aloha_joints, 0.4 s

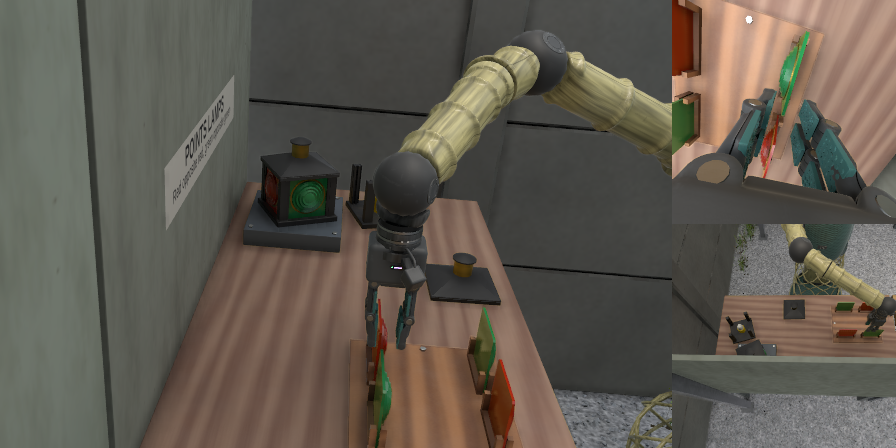R joints 115 -9 66 70 -56 -75 -27, 730 326 1009, 0 0 -100, 100 10 0, 30. Torso joints 592. Base. Camera 718 1209 1572, 10 -90 -41, -99 -15 8
[2.011, -0.165, 1.158, 1.214, -0.971, -1.313, -0.464, 0.27, 0.592, 0.000, 0.000, 0.000]

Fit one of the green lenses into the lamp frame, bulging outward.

[1.996, -0.243, 1.160, 1.120, -0.954, -1.324, -0.478, 0.27, 0.591, 0.000, 0.000, 0.000]
